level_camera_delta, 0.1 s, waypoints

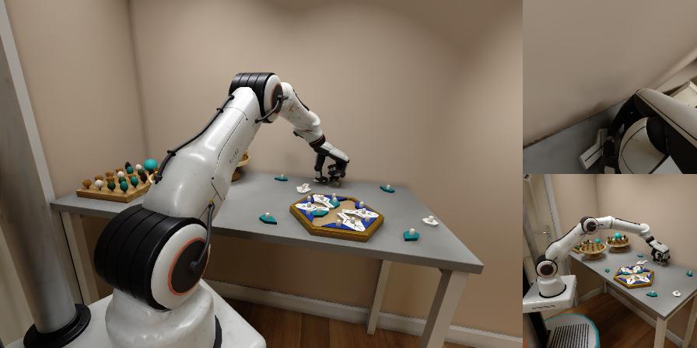R 297 353 971, 3 100 1, 96 -3 29, 0, tips 24 51 155, 26 81 157, 9 62 98, -14 58 87, -31 57 79. Base. Camera 361, 1 32 95, 100 -3 0

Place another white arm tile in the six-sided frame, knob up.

R500473497500501500500t500503499i500497499m500500500r500500500l501500499 B499500500
